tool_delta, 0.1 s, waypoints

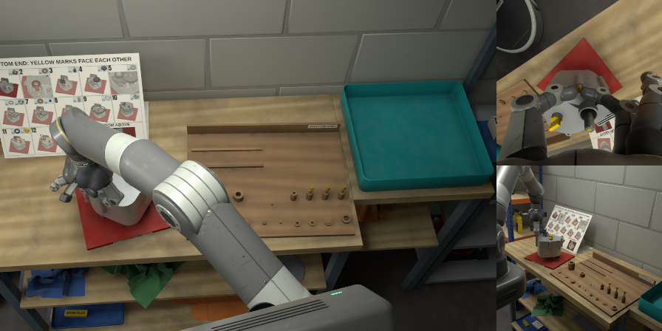R -324 1272 720, 0 100 0, -89 0 46, 4, tips 0 -15 158, 30 112 167, 0 12 160, -30 111 168. Base. Camera 1441, 4 84 54, 100 -4 0

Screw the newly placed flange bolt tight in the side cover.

R500499501500500506496t500505497i500490507m500492496r500500501 B500500500
